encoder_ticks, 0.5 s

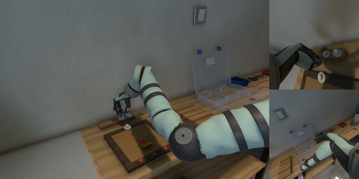R joints 109 81 -37 142 -119 99 -64, 375 -83 382, 23 78 -58, 88 -42 -22, 81, tips 13 -10 103, 18 89 104, 3 90 105. L joints 25 61 15 85 61 -107 84, 502 628 62, 1 1 -100, -49 -87 -1, 4, tips 12 -29 104, 21 -46 106, 5 -46 105. Torso joints 172. Base. Camera -121 669 413, 92 -14 -37, -17 -98 -5
3291,2965,1628,3662,697,3173,1315,81,13,-10,103,18,89,104,3,90,105,2333,2746,2218,3014,2740,829,3008,4,12,-29,104,21,-46,106,5,-46,105,172,0,0,2048

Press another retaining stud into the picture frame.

3290,2965,1627,3662,696,3172,1315,81,13,-10,103,18,89,104,3,90,105,2108,2710,2335,3348,2865,770,3008,0,14,-40,100,19,-39,104,5,-43,103,172,0,0,2048
